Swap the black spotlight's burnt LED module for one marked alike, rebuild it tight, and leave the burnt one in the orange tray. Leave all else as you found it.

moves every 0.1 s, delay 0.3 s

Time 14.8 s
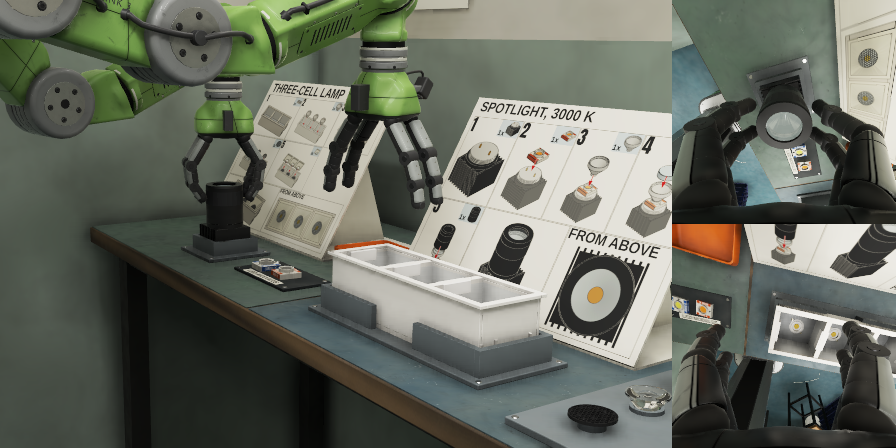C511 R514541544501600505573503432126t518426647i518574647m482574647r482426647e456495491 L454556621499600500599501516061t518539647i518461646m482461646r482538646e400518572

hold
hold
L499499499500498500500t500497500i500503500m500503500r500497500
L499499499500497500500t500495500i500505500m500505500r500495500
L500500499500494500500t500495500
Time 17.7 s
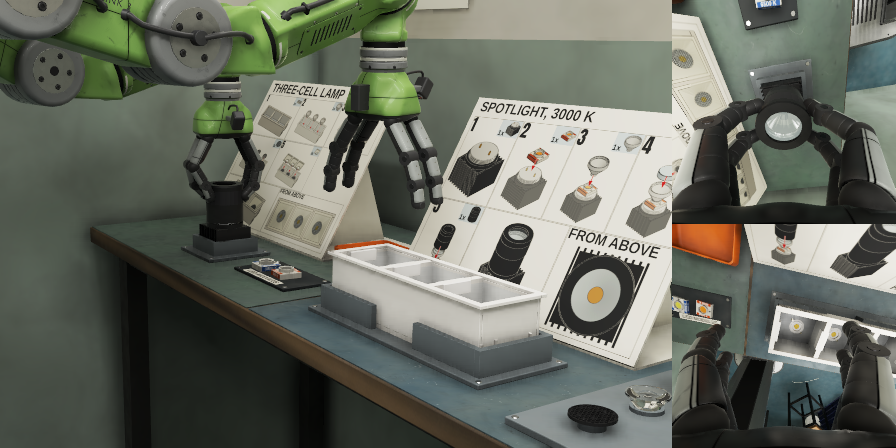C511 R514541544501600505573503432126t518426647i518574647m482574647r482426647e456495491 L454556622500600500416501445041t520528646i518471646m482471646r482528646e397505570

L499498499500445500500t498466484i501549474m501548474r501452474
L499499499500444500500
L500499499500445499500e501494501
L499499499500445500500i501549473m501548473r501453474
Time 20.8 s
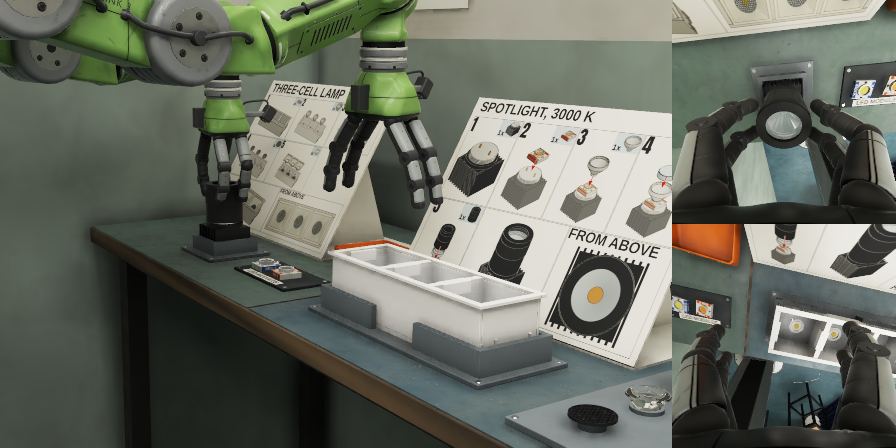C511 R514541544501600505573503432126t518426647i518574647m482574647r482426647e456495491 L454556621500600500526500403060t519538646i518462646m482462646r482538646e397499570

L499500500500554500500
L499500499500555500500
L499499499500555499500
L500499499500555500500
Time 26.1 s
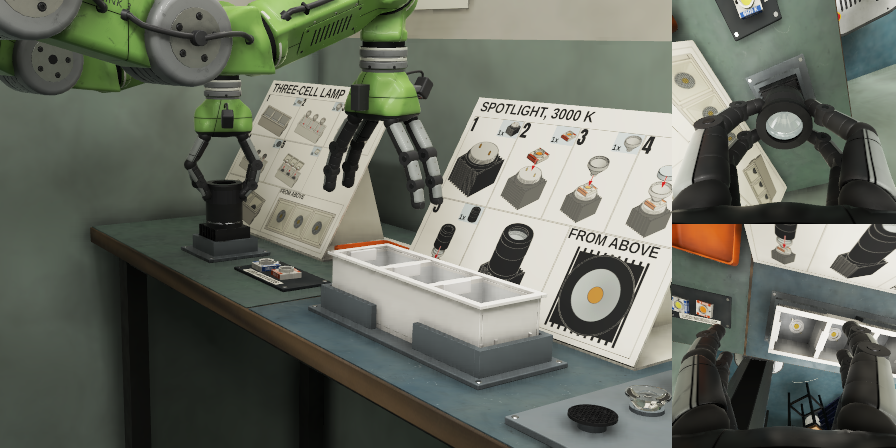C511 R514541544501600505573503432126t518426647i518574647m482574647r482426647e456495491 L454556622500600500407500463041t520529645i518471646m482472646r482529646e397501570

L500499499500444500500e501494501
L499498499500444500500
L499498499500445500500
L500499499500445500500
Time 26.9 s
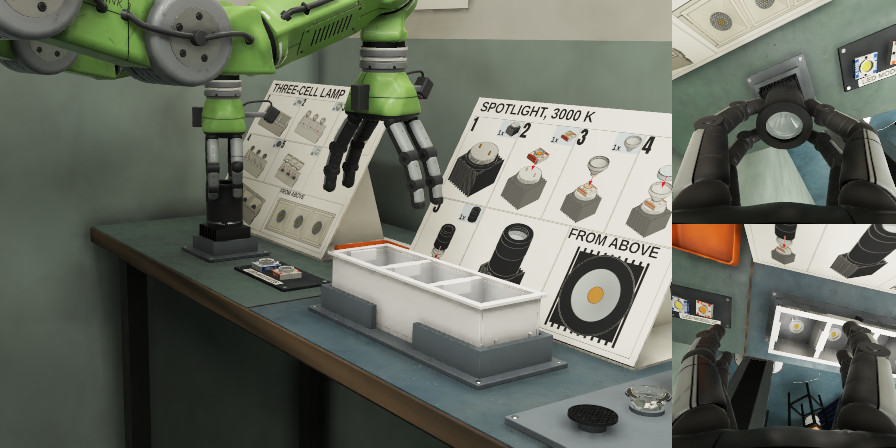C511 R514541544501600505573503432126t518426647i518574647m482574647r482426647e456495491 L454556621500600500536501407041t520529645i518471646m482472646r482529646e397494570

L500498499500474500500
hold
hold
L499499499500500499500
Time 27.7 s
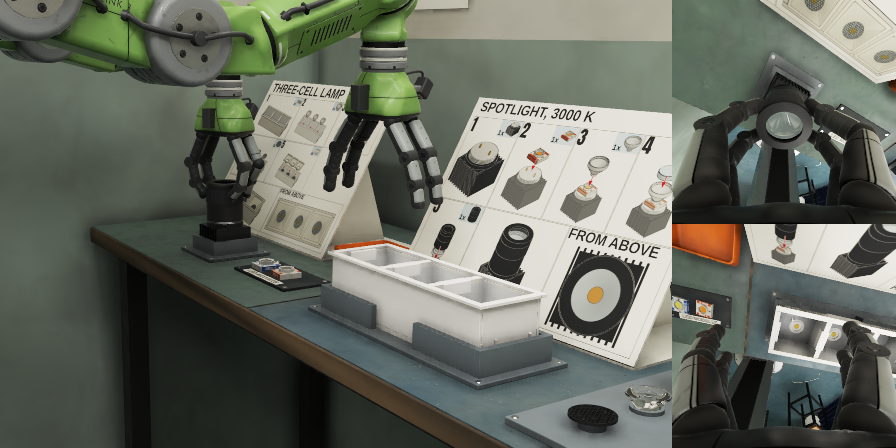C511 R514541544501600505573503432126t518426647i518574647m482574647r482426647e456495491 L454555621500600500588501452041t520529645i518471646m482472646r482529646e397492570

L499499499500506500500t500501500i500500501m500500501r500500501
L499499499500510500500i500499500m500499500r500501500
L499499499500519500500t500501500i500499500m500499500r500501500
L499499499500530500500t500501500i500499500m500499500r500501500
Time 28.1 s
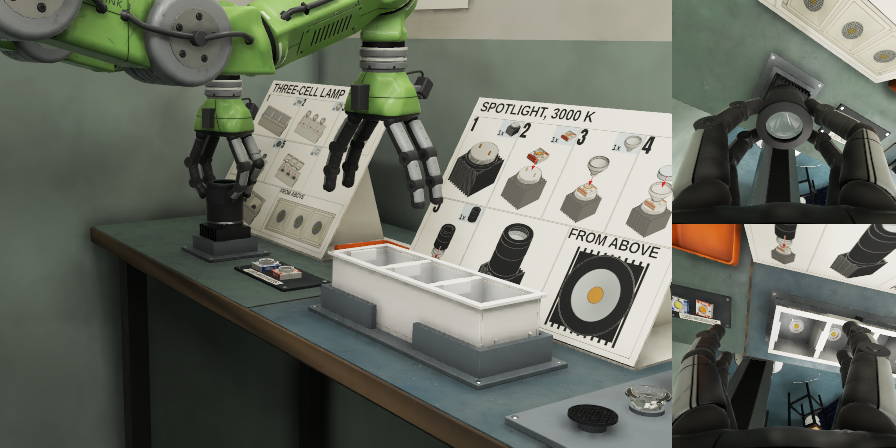C511 R514541544501600505573503432126t518426647i518574647m482574647r482426647e456495491 L454555621500600500587501451042t520529646i518471646m482472646r482529646e397492570

L499499499500542500500t500503500i500497500m500497500r500503500
L499499500500550500500t499508500i500493500m500492500r500508500
L500500500500554500500i500493500m500491500r500507500
L499500499500555500500t499504501i500495500m500494500r500505500
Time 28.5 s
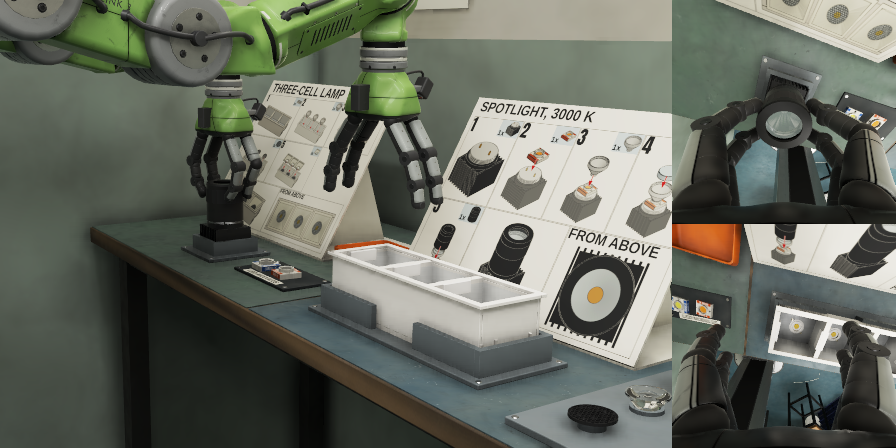C511 R514541544501600505573503432126t518426647i518574647m482574647r482426647e456495491 L454555621500600501566501425048t520532646i518468646m482469647r482532647e397493569

L499500499500555500500i500498500m500498500
L499499499500555500500
L499499500500555500500
L499499499499555500500
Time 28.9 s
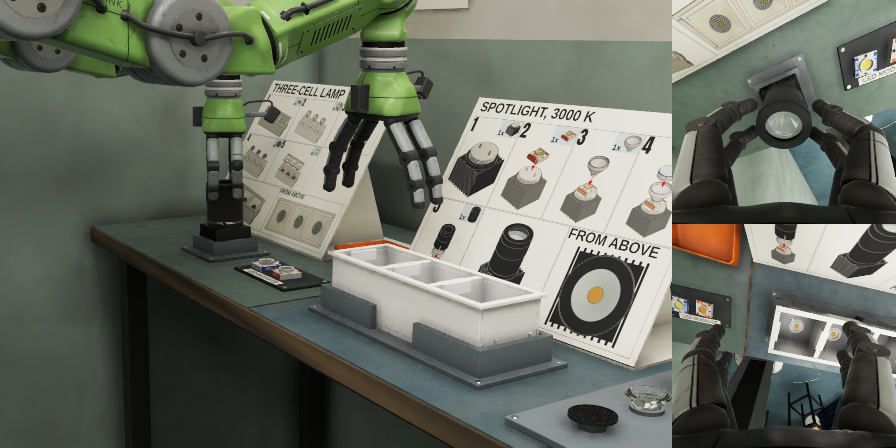C511 R514541544501600505573503432126t518426647i518574647m482574647r482426647e456495491 L454555621500600501496501400062t519539646i518461646m482461647r482538647e396496569

L500499500499555500500
L500499500500554500500
L499500499500554500500
L499500499500555500500
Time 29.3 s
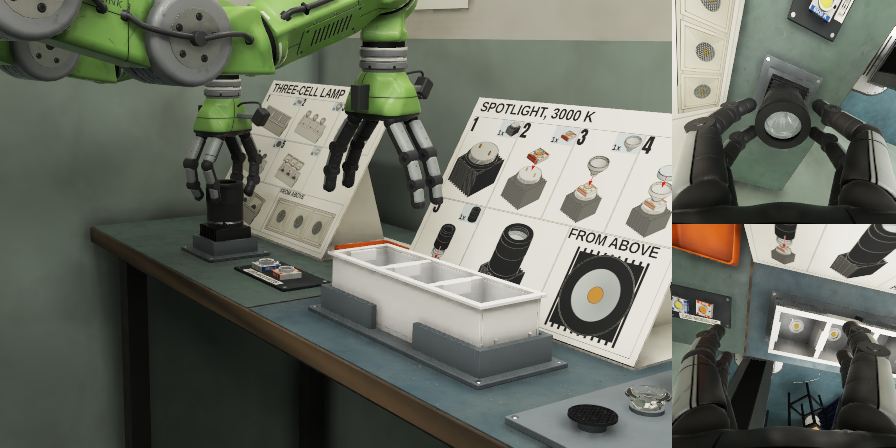C511 R514541544501600505573503432126t518426647i518574647m482574647r482426647e456495491 L454555621500600500433500425061t519539647i518461646m482461647r482538647e397498570

L499499499500555500500
L499499499500555500500
L499499499500554500500
L500499500500554500500
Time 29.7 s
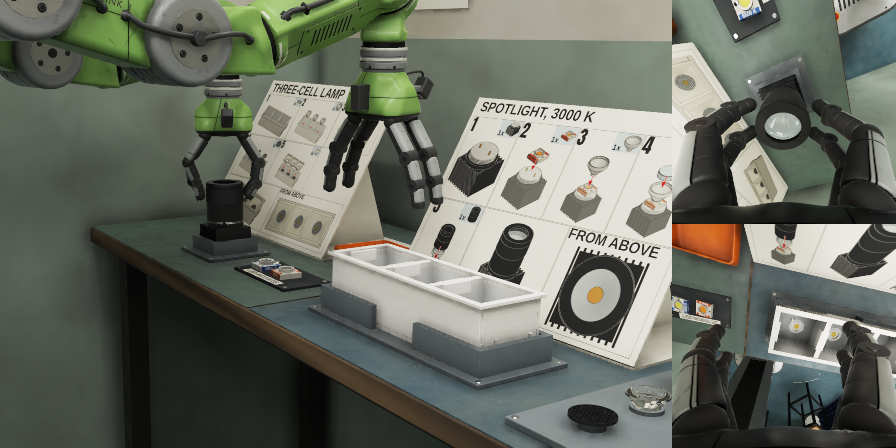C511 R514541544501600505573503432126t518426647i518574647m482574647r482426647e456495491 L454555621500600500400500503061t519539647i518461646m482461647r482538647e397502570

L500500500500555500500
L500500499500555500500
L499499499500555500500
L499499499500555500500
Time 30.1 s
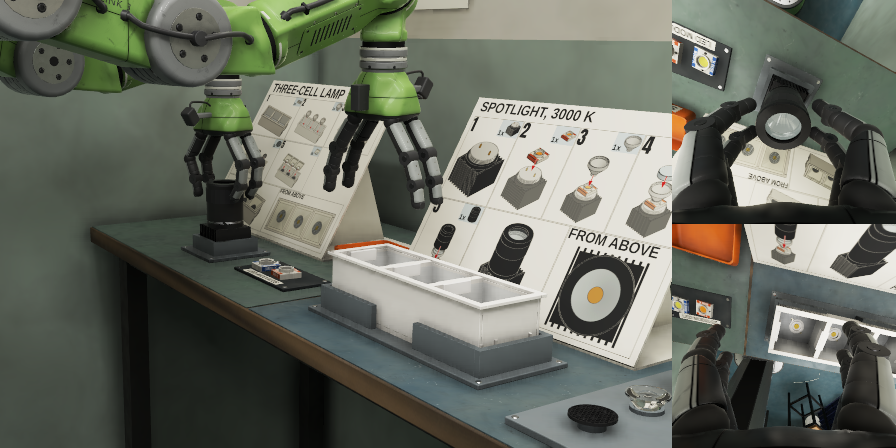C511 R514541544501600505573503432126t518426647i518574647m482574647r482426647e456495491 L454555621500600500430500572061t519539647i518461646m482461647r482538647e397504571

L499499499500555500500
L499499499500555499500
L499500499500554499500
L499500500500554500500
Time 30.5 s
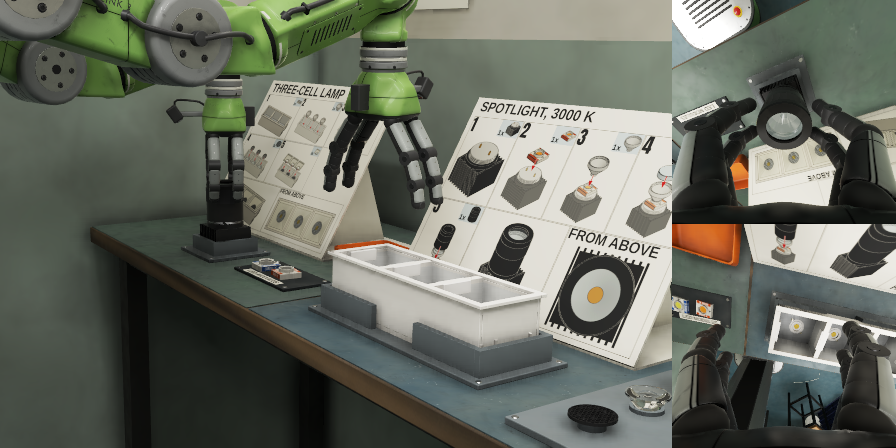C511 R514541544501600505573503432126t518426647i518574647m482574647r482426647e456495491 L454555621500600500501500600061t519539647i518461646m482461647r482538647e398507571

L500499499500555500500
L500499499500553500500
L499499499501544500500
L499500499501533500500
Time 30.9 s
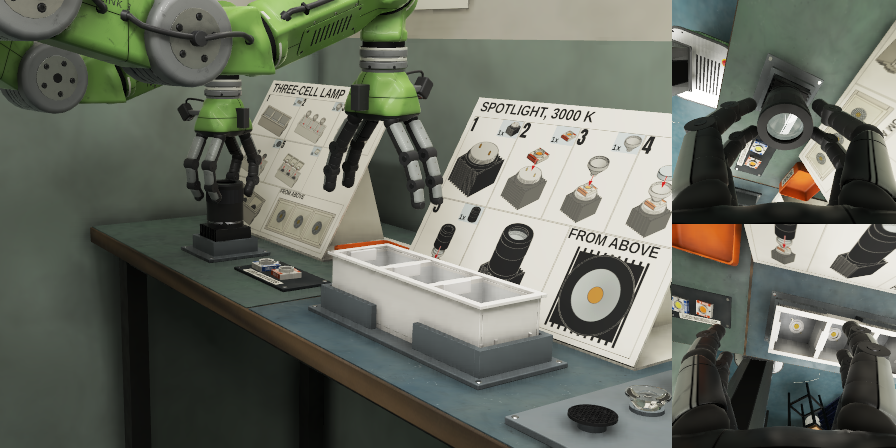C511 R514541544501600505573503432126t518426647i518574647m482574647r482426647e456495491 L454555621500600499571501571061t519539647i518461646m482461647r482538647e398510571

L499499499500518500500
L499499500500507500500
L499499500
hold
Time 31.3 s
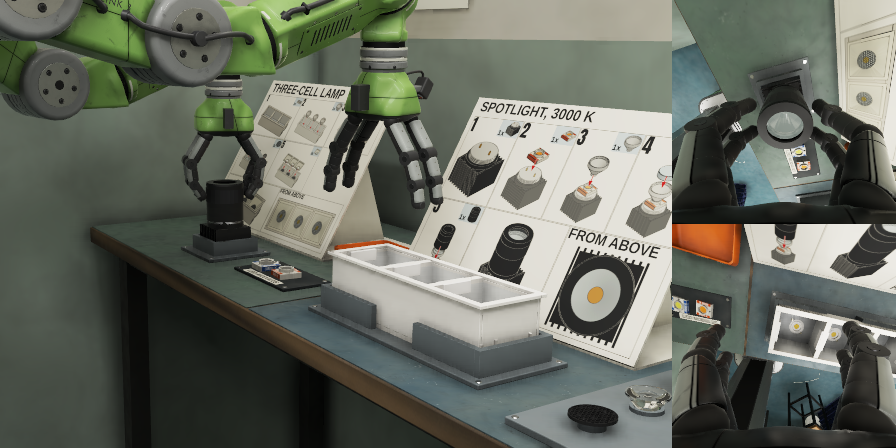C511 R514541544501600505573503432126t518426647i518574647m482574647r482426647e456495491 L454555621499600500598500521061t519539647i518461646m482461647r482538647e398511571

Lt500497500i500503500m500503500r500497500
L499500499500499500500t500495500i500505500m500505500r500495500
L499500499500497500500m500505500
L499499499500494500500t500495500i500505500m500505500r500495500
L500499499500490500500t500495500i500505500m500505500r500495500
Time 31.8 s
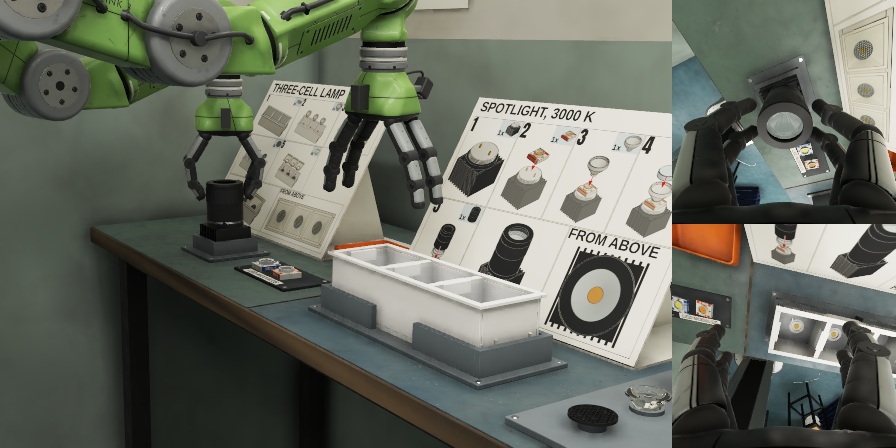C511 R514541544501600505573503432126t518426647i518574647m482574647r482426647e456495491 L454555621499600500598501518059t519537647i518462646m482462647r482538647e399511571

L500499500500480500500t500494500i500505500m500505500r500495500
L499499500500470500500t499500500i500505500m500505500r500501500
L499499499500458499500t500498500i500501500m500502500r500499500
L499499499500449500500t500485495i500521494m500521494r500479494
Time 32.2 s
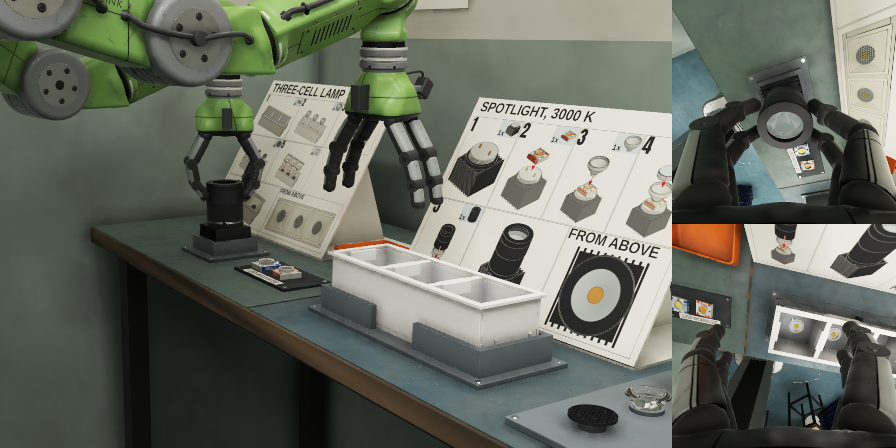C511 R514541544501600505573503432126t518426647i518574647m482574647r482426647e456495491 L454555621499600500596501526049t519533647i518467647m482467647r482533647e399511571

L499499499500445500500t500469488i500538484m500539483r500459483
L499499499500444500500t500461482i500550473m500550472r500448472
L499499500500444500500r500450473
L499499499500445500500t499464483
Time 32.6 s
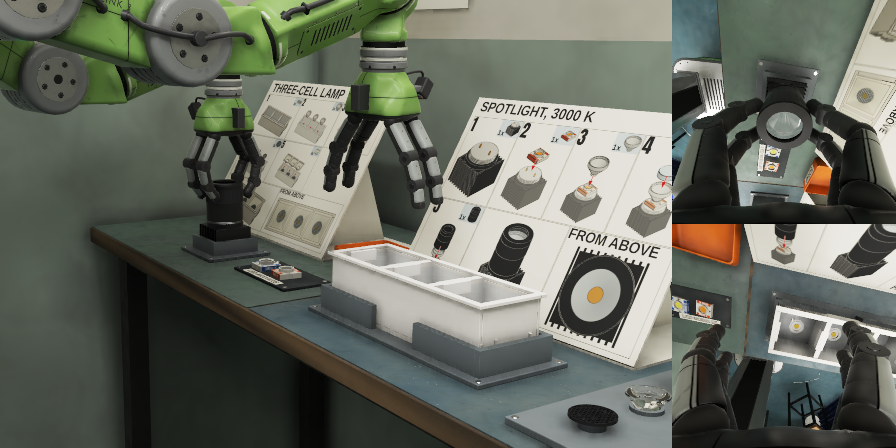C511 R514541544501600505573503432126t518426647i518574647m482574647r482426647e456495491 L454555621499600500561501579044t519530647i518470646m482471647r482530646e398508571

L499498499500444500500t499465484i500550473r500452474
L499498499500444500500m500549473
L499498499500445500500e501495500
L499499499500445500500
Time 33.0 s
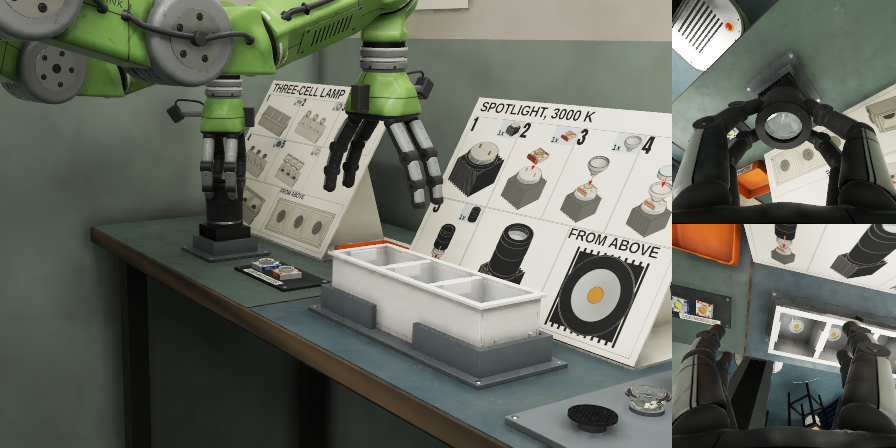C511 R514541544501600505573503432126t518426647i518574647m482574647r482426647e456495491 L454555622500600500487500599041t520528646i518470646m482471646r482528646e397504570

L499499499500444500500
L499498499500444500500
L499498499500444500500
L499498499500445500500
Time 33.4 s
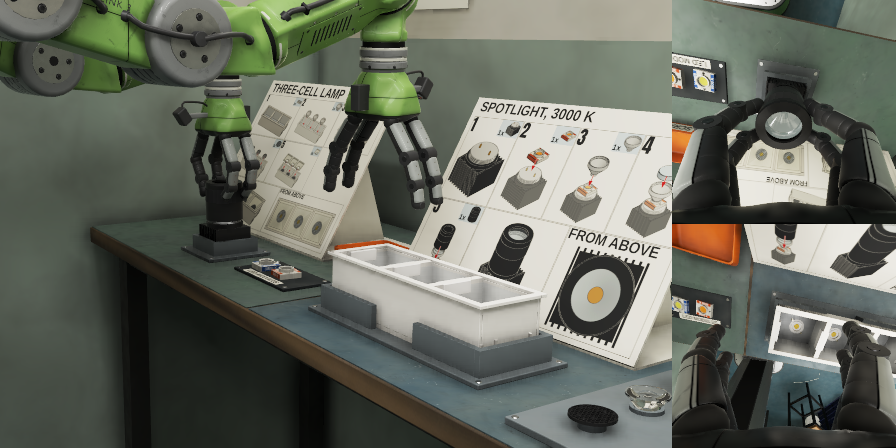C511 R514541544501600505573503432126t518426647i518574647m482574647r482426647e456495491 L454555622501600500420501560041t520528646i518470646m482471646r482528646e397502570

L499499499500444500500
L500498499500444500500
L500498499500444500500
L500498499500445500500
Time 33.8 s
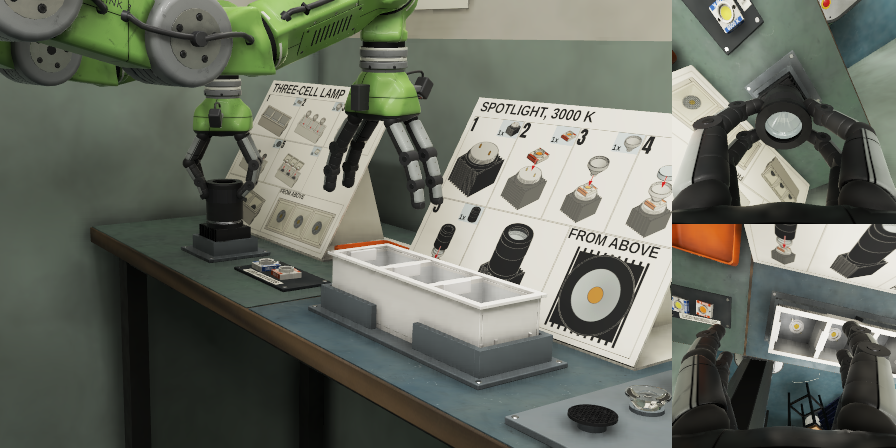C511 R514541544501600505573503432126t518426647i518574647m482574647r482426647e456495491 L454555622500600500401501486041t520528646i518470646m482471646r482528646e396498570

L499498499500444500500e501494501
L499499499500444500500
L499499499500444500500
L499498499500444500500e501495501
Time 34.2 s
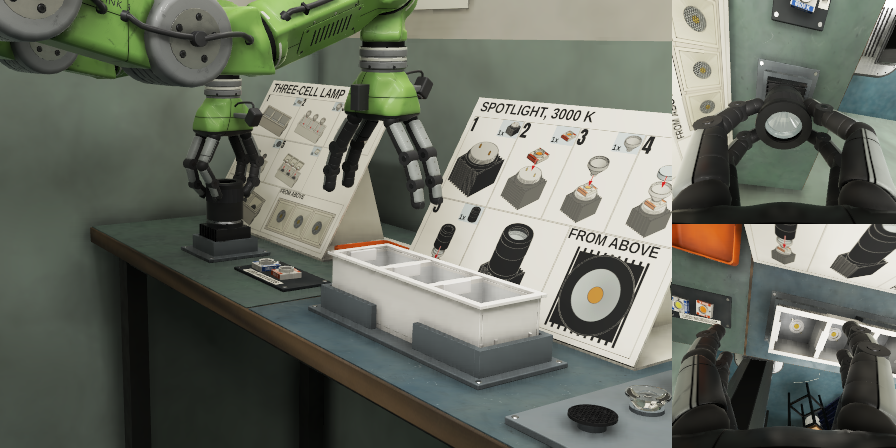C511 R514541544501600505573503432126t518426647i518574647m482574647r482426647e456495491 L454555622500600500440500420041t520528646i518470646m482472646r482528646e396495570

L500498499500445500500e501499501
L500498499500445500500
L500499499500445499500
L499499499500446499500
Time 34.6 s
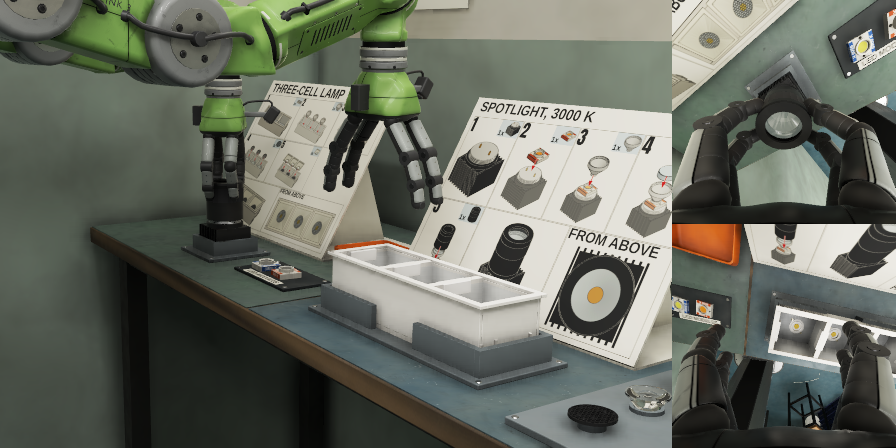C511 R514541544501600505573503432126t518426647i518574647m482574647r482426647e456495491 L454555621500600500515500401041t520528646i518470646m482472646r482528646e397493570

L499498499500455500500
L499498500500467500500
L500494500500482500500
L499490499500493500500
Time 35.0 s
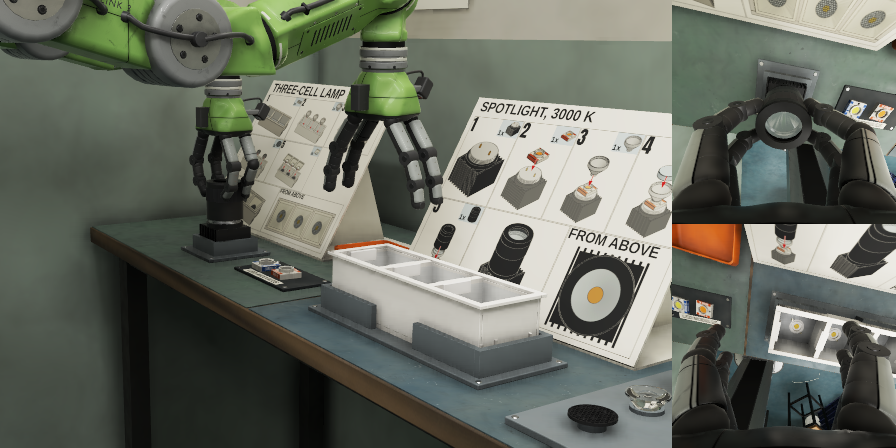C511 R514541544501600505573503432126t518426647i518574647m482574647r482426647e456495491 L454555621500600500579500439041t520528646i518470646m482472646r482528646e397490570

L499487499
L499488499t497464484i501550473m501546474r501455475
L499492499i501551472m501543476r501458477
Li501552472m501540478r501461479
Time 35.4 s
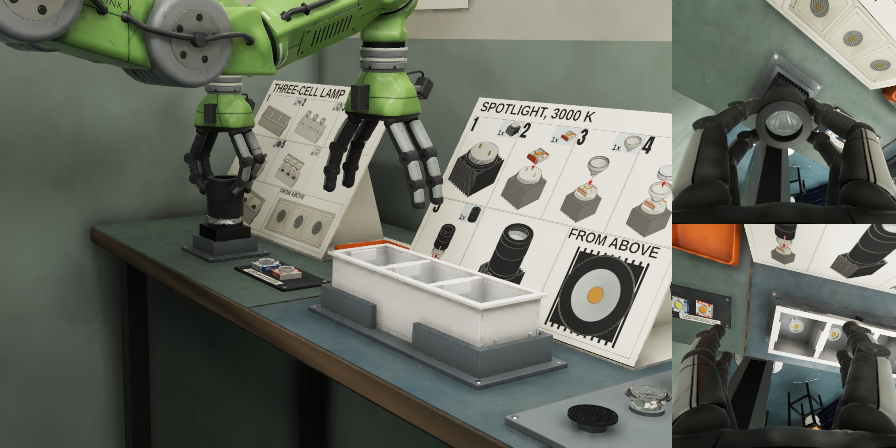C511 R514541544501600505573503432126t518426647i518574647m482574647r482426647e457495491 L454552621500600500591500459044t521529646i518469646m482474645r482525645e397487570

Lt497461482i502554471m502536481r502466482
Li502554472m502534482r502468484
Li502554472m502534482r502468484
Li502554472m502534482r502468484
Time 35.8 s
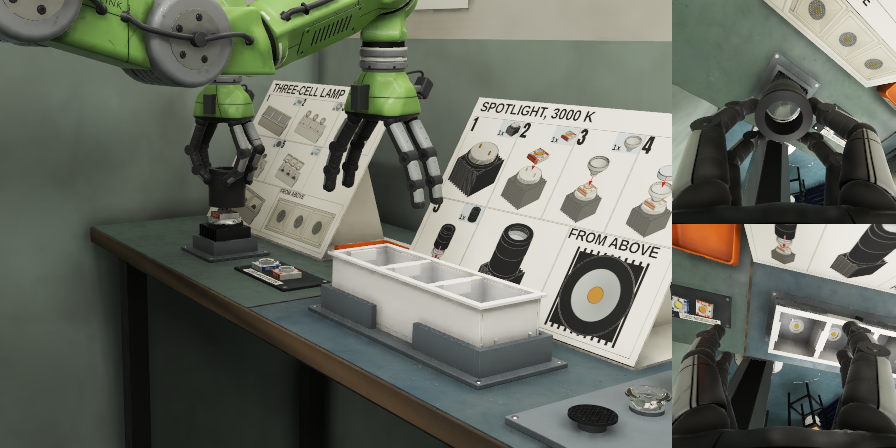C511 R514541544501600505573503432126t518426647i518574647m482574647r482426647e456495491 L454550621500600500591500459049t521532647i518466647m482481644r482518643e397487570

Li502554471m502534481r502468483
Li502554471m502534481r502468483
Li502554471m502534482r502468483
L500498499i502554471m502534482r502468484
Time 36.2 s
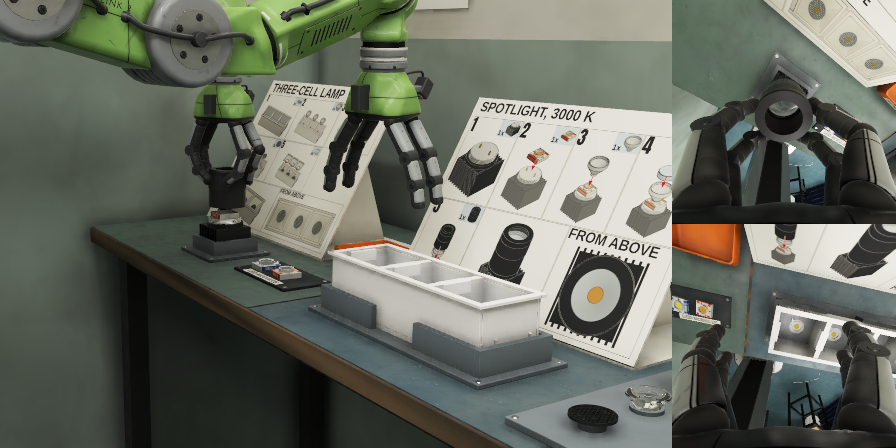C511 R514541544501600505573503432126t518426647i518574647m482574647r482426647e456495491 L454550621500600500591500459049t521532646i518466647m482481644r482518644e397487570

L499496499i502554471m502534482r502468484e501502500
Re501500501 L499496499i502554471m502534482r503469484e500505500
Re501499501 L498496498i502554471m503534482r503468483e500505500
L499496497i502554471m503534482r503468484
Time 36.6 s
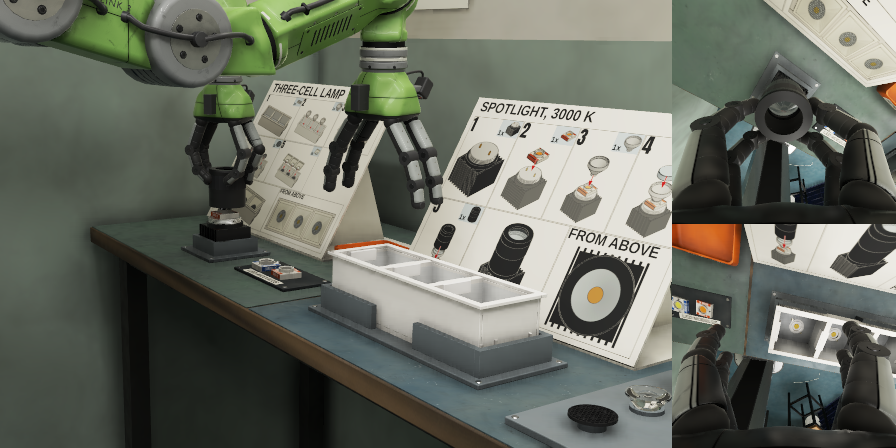C511 R514541544501600505573503432126t518426647i518574647m482574647r482426647e457495491 L454549621500600500591500458049t521532646i518466646m482481644r482518644e397487570

L499496497i503554471m503534482r503468484
L499495497i503554471m503534482r503469484
L498495496i503554471m503534482r503469484
L498496496i503554471m503534482r503469484
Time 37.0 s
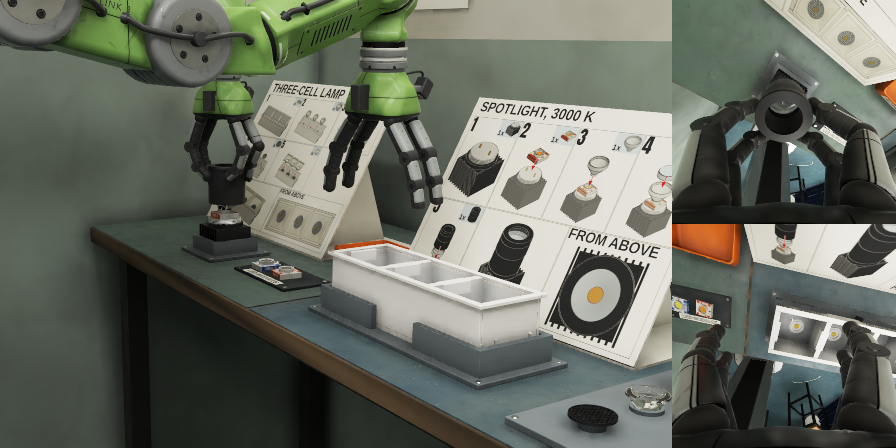C511 R514541544501600505573503432126t518426647i518574647m482574647r482426647e456495491 L454548621500600500591500459049t521532646i518466646m482481644r482518644e396488569

L498496496i503554471m503534483r503469484
L498496497i503554471m503534483r503469484
L498497497i503554471m503534483r503469484
L499498497i503554470m504533482r504469484
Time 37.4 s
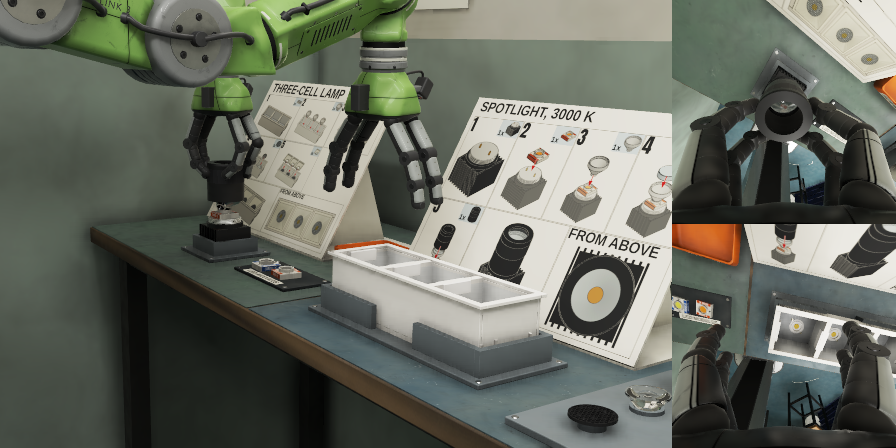C511 R514541544501600505573503432126t518426647i518574647m482574647r482426647e456495491 L454547620500600500591500459049t521532646i518466646m482481644r482518644e396487568

Li503554470m504533482r504469484
L499498498i503554470m504533482r504469484
L499498499i503554470m504533482r504469484
Li503554470m504533482r504469484
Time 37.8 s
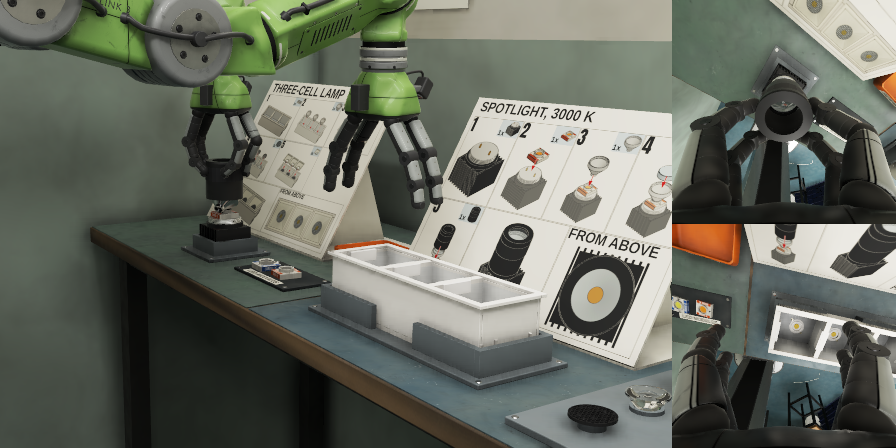C511 R514541544501600505573503432126t518426647i518574647m482574647r482426647e456495491 L453546619500600500591500459049t521532646i518466646m482481644r482518644e395488568

Li504554470m504533482r504469484
Li504554470m504533482r504469484
Re501499501 Li504554470m504533483r504469485e501505501
L499499500i504554470m504533483r504469485
L500498501i504554470m504533483r504469485
Li504554470m505533483r505469485
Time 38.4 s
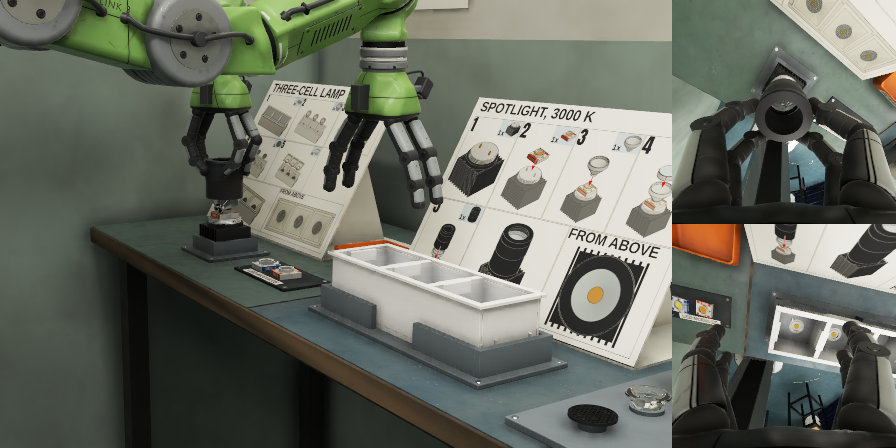C511 R514541544501600505573503432126t518426647i518574647m482574647r482426647e456495491 L453546619500600500591500459049t521532646i518466646m482481644r482518644e395488568

L499498500i504554470m505533483r505469485
L499498500i504554470m505533483r505469485
L499497501i504554470m505533483r505469485
L500497501t496460481i504554469m505533483r505469484
